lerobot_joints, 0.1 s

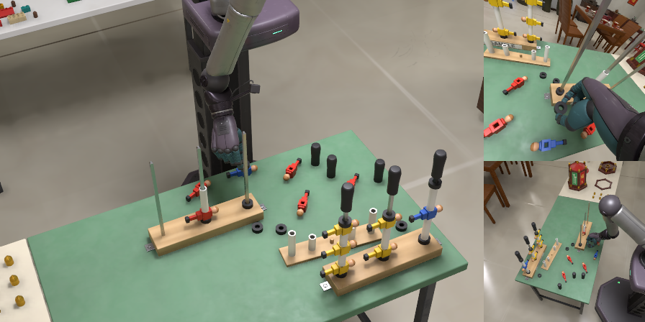R joints 10 58 -26 126 -35 -52 54, 430 -154 108, 16 26 -95, 87 -50 1, 14, tips 15 26 124, 15 66 125, 6 44 66, -9 40 58, -21 41 53. Torso joints 804. Base. Camera 1781 -709 1464, -68 28 -68, 41 91 -4
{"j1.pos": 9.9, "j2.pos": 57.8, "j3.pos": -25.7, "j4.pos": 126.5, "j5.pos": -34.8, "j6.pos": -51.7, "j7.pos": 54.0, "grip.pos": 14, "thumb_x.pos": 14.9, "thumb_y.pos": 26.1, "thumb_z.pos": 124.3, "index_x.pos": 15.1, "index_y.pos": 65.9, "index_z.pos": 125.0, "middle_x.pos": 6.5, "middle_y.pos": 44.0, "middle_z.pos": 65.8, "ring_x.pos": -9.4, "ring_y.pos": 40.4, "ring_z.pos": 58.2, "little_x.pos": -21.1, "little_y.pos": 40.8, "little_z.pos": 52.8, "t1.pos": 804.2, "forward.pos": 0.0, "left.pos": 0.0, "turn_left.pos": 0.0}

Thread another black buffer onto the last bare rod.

{"j1.pos": 17.8, "j2.pos": 45.9, "j3.pos": -31.5, "j4.pos": 125.9, "j5.pos": -56.4, "j6.pos": -47.4, "j7.pos": 63.5, "grip.pos": 0, "thumb_x.pos": 15.4, "thumb_y.pos": 34.9, "thumb_z.pos": 122.4, "index_x.pos": 16.1, "index_y.pos": 58.0, "index_z.pos": 123.0, "middle_x.pos": 6.5, "middle_y.pos": 44.5, "middle_z.pos": 63.7, "ring_x.pos": -10.0, "ring_y.pos": 41.2, "ring_z.pos": 57.0, "little_x.pos": -21.1, "little_y.pos": 41.7, "little_z.pos": 51.3, "t1.pos": 803.9, "forward.pos": 0.1, "left.pos": -0.1, "turn_left.pos": 0.0}
